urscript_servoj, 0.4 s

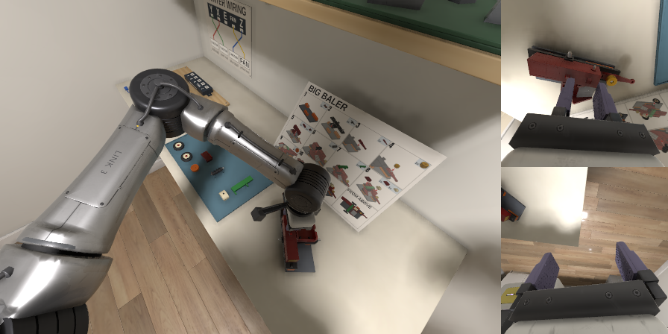R joints 143 72 -114 134 119 -99 61, 317 -317 318, 0 0 -100, 0 -100 0, 94. L joints 100 24 -109 113 93 -72 -146, 439 49 106, 0 0 -100, 80 60 0, 34. Torso joints 423. Base. Head 34 54. Camera 221 41 603, 49 33 -81, 55 -83 0
servoj([2.4928, 1.2594, -1.9927, 2.3346, 2.0826, -1.7219, 1.0560]) # right
rq_move(0) # right
servoj([1.7531, 0.4138, -1.9087, 1.9677, 1.6235, -1.2613, -2.5532]) # left
rq_move(164) # left
set_torso([0.423])
set_base([0.000, 0.000, 0.0000])
set_head([0.5869, 0.9411])

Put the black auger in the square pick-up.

servoj([1.7936, 0.6942, -1.9638, 2.0261, 1.6192, -1.2739, -2.5742]) # left
